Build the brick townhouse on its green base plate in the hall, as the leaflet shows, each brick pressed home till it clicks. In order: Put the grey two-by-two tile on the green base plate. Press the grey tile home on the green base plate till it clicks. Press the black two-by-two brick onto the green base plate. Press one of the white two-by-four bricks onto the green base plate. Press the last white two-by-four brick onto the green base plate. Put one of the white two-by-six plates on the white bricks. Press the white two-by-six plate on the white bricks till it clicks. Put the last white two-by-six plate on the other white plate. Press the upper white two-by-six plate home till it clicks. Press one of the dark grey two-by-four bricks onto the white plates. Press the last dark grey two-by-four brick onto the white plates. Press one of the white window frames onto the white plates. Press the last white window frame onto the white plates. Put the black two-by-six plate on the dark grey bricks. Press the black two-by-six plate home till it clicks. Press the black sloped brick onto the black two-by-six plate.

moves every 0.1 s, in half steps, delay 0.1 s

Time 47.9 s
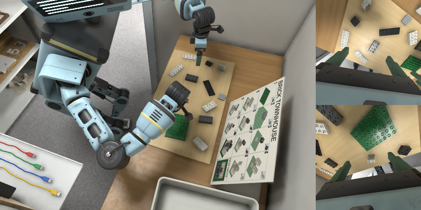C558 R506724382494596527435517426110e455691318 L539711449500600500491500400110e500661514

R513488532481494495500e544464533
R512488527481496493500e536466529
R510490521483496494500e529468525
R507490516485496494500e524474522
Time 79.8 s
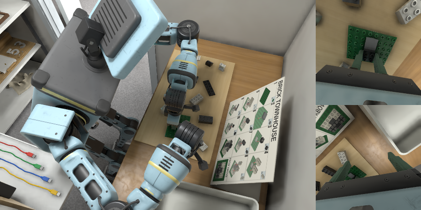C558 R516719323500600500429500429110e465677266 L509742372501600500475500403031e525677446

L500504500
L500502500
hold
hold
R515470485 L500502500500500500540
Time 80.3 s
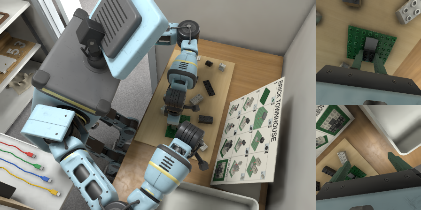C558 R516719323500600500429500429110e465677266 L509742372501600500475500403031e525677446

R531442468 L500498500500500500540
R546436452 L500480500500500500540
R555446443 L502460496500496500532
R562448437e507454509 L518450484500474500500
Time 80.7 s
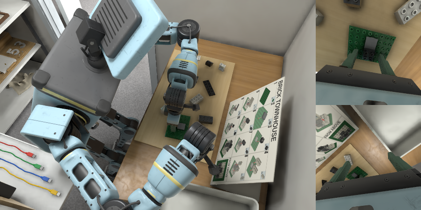C558 R523709316499600500429500429110e466673267 L509740372500600500476500403068e525676447

R562450435e511450515 L538454466500452500500e497472477
R562448435 L559468447500440500500e494478458
R559454438 L575482430500436500500
R551480448 L581492426500436500500
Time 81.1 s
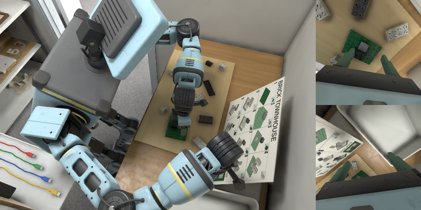C558 R537698302499600501429500429110e469665270 L519731364500600500511500401078e524671442

R539502460 L581496428500438500500
R520512478 L567510439498438499500
L550520454499442497500
L528516475499464497500
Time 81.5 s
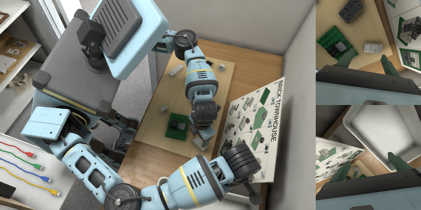C558 R543697295499600501429500429110e472664274 L534732350500600500554500416078e521672426

R499498502498500499500 L510508491
hold
R500500500 L499502502500500500500
hold
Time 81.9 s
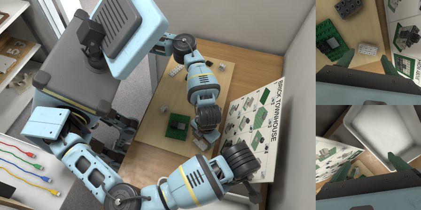C558 R543697295500600500429500429110e472664274 L537733348500600500563500422078e519674422

L500500500
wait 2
L500522500
L497544501
L497552501
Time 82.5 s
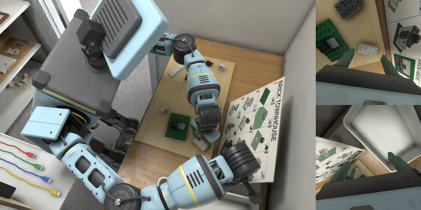C558 R543697295500600500429500429110e472664274 L537734348500600500563500422078e519675422

L500544500
L500526500
hold
hold
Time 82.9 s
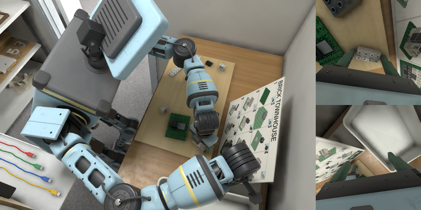C558 R543697295500600500429500429110e472664274 L536744348500600500563500422078e519680422

hold
hold
L500500500500500500460
L500500500500500500460
L500500500500500500460
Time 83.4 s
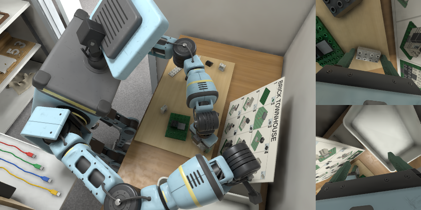C558 R543697295500600500429500429110e472664274 L536744348500600500563500422076e519680422

L500500500500500500460
L500500500500500500490
L500500500500500500490
L500494500500500500490
L500486500
L494468504500492500500
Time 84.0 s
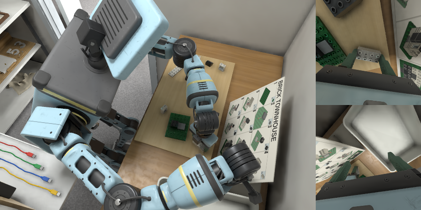C558 R543697295500600500429500429110e472664274 L536743348500600500563500422063e519679422

L482448512500478500500
L466440523500468500500
L453444530500466500500
L444464535502466501500
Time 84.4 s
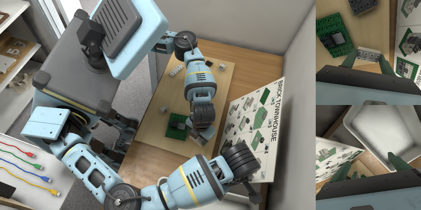C558 R543697295500600500429500429110e472664274 L531733351501600500575499434063e521674426

L443486537502466501500
L443502537500466500500e507488534
L443512537499466502500e506492531
L447520532501466503500
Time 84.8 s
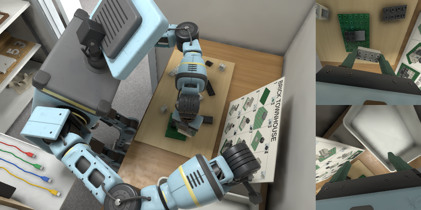C558 R543697295500600500429500429110e472664274 L519730359501600500589499455063e523669434

L459530526501466503500
L474526515500472500500
L489514506
hold
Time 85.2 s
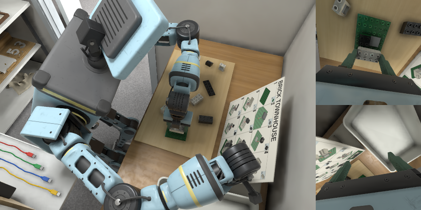C558 R543697295500600500429500429110e472664274 L511735363500600500597500474063e523670438

hold
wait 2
L498506499
L498512499
L498518499
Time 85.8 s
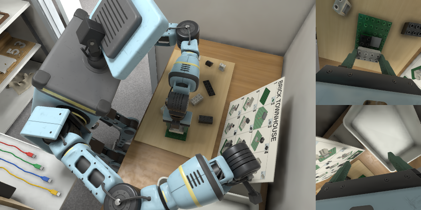C558 R543697295500600500429500429110e472664274 L511736363500600500597500475063e523671438

L501518498
L500518500
L501518503
L501516503
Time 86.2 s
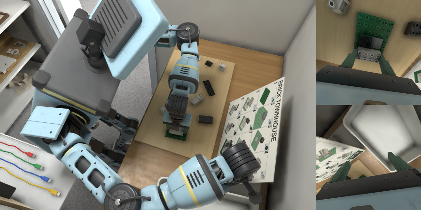C558 R543697295500600500429500429110e472664274 L511740363500600500597500475063e524673438

L502510501
L500504500
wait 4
L500506500
L500510500
L500514500
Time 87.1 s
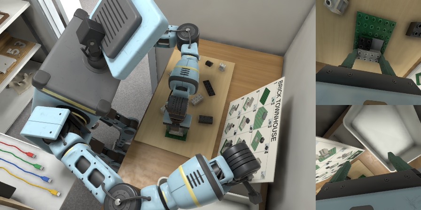C558 R543697295500600500429500429110e472664274 L511741364500600500597500475063e524674438

L500518500
L500522500
L500526500
L500530500
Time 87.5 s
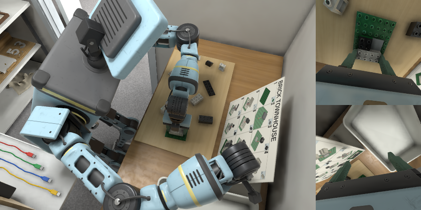C558 R543697295500600500429500429110e472664274 L511742364501600500597499475063e524675438

L500528500
L500530500
L500526500
L500512500
